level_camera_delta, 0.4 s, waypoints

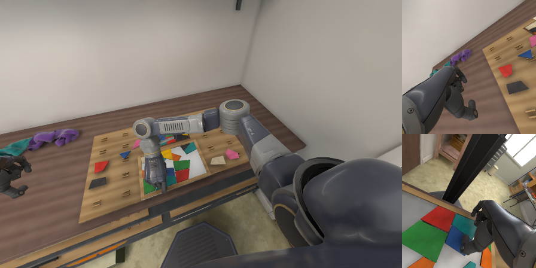R -144 547 214, 4 100 1, 19 0 -98, 33, tips 15 14 109, 16 80 110, 6 43 74, -10 41 65, -21 39 59. L -526 405 159, 0 100 0, 51 0 -86, 31, tips 16 -15 107, 16 -78 108, 6 -44 74, -10 -40 66, -21 -39 59. Base. Camera 1415, 0 76 65, 100 0 0

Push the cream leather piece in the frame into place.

R485466513500543505516t501489516i499511516m500500500r500500501l501499500 L500499500500501500501t499500500i500500500m500500499r500500500l500500500 B500500500
